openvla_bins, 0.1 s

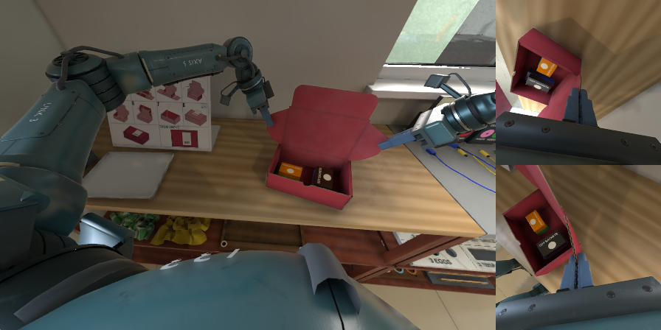R 367 -56 439, -38 30 87, 71 -51 48, 2. L 69 -139 528, 46 61 65, -3 -72 69, 2. Base. Head 21 46. Camera 447, 0 -70 -72

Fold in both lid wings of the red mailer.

122 131 126 130 147 148 1 129 133 124 130 109 108 0 128 128 128 128 128
